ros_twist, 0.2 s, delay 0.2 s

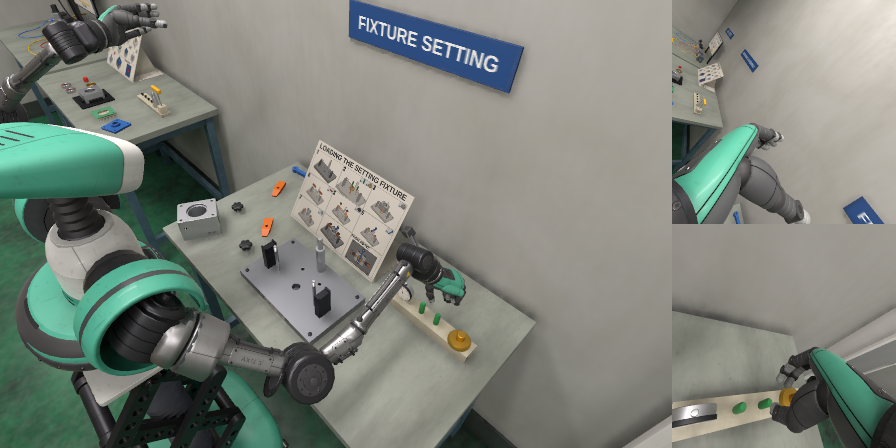R 617 -434 139, 1 2 -100, 83 -56 0, 28, tips 15 25 124, 24 69 125, 7 68 125, -10 40 66, -21 39 60. L 382 335 693, 96 -25 -10, -25 -97 -4, 96, tips 15 12 123, 21 -106 124, 4 -106 125, -13 -107 122, -28 -104 102. Base. Camera 8 -691 963, 50 53 -68, 73 -68 0

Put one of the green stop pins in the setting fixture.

right_twist: {linear: {x: 0.001, y: -0.003, z: 0.002}, angular: {x: 0.00, y: 0.00, z: 0.00}}
right_gripper: {position: 0.028}
right_thumb: {thumb_x: 0.000, thumb_y: 0.000, thumb_z: 0.000}
right_index: {index_x: 0.000, index_y: 0.000, index_z: 0.000}
right_middle: {middle_x: 0.000, middle_y: 0.000, middle_z: 0.000}
right_ring: {ring_x: 0.000, ring_y: 0.000, ring_z: 0.000}
right_little: {little_x: 0.000, little_y: 0.000, little_z: 0.000}
left_twist: {linear: {x: 0.000, y: 0.000, z: 0.000}, angular: {x: 0.00, y: 0.00, z: 0.00}}
left_gripper: {position: 0.096}
left_thumb: {thumb_x: 0.000, thumb_y: 0.000, thumb_z: 0.000}
left_index: {index_x: 0.000, index_y: 0.000, index_z: 0.000}
left_middle: {middle_x: 0.000, middle_y: 0.000, middle_z: 0.000}
left_ring: {ring_x: 0.000, ring_y: 0.000, ring_z: 0.000}
left_little: {little_x: 0.000, little_y: 0.000, little_z: 0.000}
cmd_vel: {linear: {x: 0.000, y: 0.000}, angular: {z: 0.00}}
